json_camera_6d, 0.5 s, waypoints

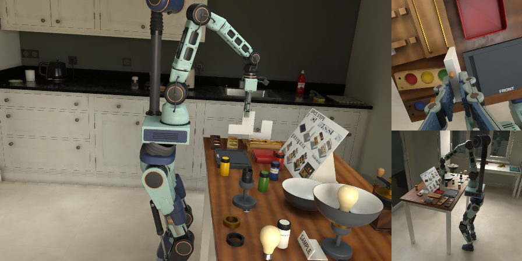R 263 -91 1774, -5 95 29, 2 29 -96, 11. Base. Camera 624, 6 -96 -29
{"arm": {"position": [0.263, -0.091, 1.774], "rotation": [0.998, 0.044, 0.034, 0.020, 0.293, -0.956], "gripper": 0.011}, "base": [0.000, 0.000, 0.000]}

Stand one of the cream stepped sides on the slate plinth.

{"arm": {"position": [0.200, -0.029, 1.751], "rotation": [0.998, 0.057, 0.038, 0.020, 0.296, -0.955], "gripper": 0.000}, "base": [0.000, 0.000, 0.000]}
